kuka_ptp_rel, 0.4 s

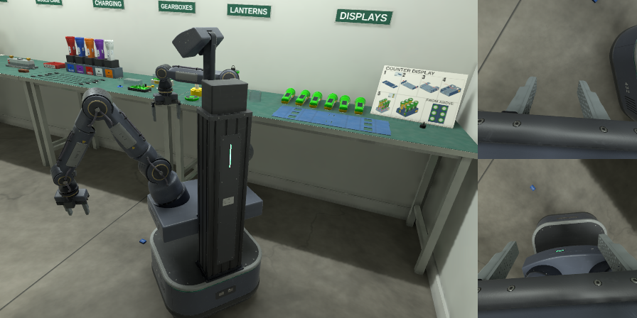R joints -37 31 19 74 -21 94 56, 373 55 784, 0 0 -100, 0 -100 0, 110. L joints 98 12 17 118 17 36 -118, 157 510 484, 26 -11 -96, -36 -93 1, 56. Torso joints 129. Base. Camera -1072 457 1266, 78 -45 -43, -48 -88 5

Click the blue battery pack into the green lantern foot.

R: PTP_REL {A1 0.03, A2 -0.04, A3 0.00, A4 0.05, A5 0.01, A6 -0.03, A7 -0.02}
L: PTP_REL {A1 -6.21, A2 13.84, A3 2.35, A4 0.30, A5 -1.01, A6 -11.58, A7 -1.06}
